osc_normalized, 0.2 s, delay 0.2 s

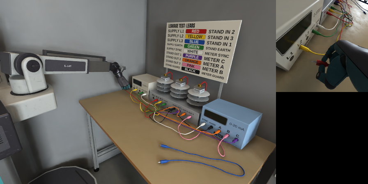R 767 31 56, 38 12 -92, -20 -96 -21, 0, tips 16 36 104, 19 59 104, 7 32 70, -8 29 64, -17 31 56. Base. Camera -135 -881 557, 70 61 -38, 66 -75 1

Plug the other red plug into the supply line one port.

[0.024, 0.011, -0.007, 0.000, 0.000, 0.000, 1.00, 0.000, 0.000, 0.000, 0.000, 0.000, 0.000, 0.000, 0.000, 0.000, 0.000, 0.000, 0.000, 0.000, 0.000, 0.000, 0.000, 0.000, 0.000]
